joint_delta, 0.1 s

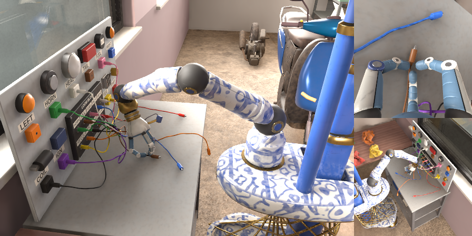R joints -25 53 -46 84 45 92 -104, 492 48 13, -42 31 -85, 33 93 18, 15, tips 0 -16 133, 14 7 133, -14 8 133. Torso joints 420. Base. Camera 264 972 742, 11 -85 -51, -99 -13 1

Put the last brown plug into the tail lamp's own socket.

R504489497499502510496500t500501500i500500500m500499499 T501 B500500500
